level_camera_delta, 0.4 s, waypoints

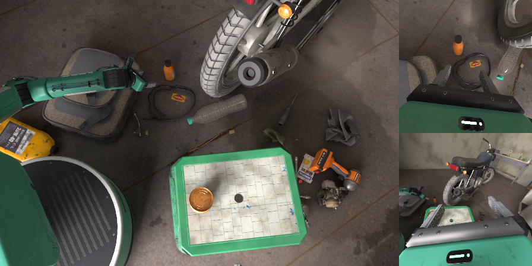R 125 530 -73, 19 25 95, 92 -38 -9, 110. L -220 1125 623, 42 79 45, 74 -1 -67, 71. Camera 1362, 1 95 32, 100 -1 0

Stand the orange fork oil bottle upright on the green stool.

R500501500500500500500 L500535500
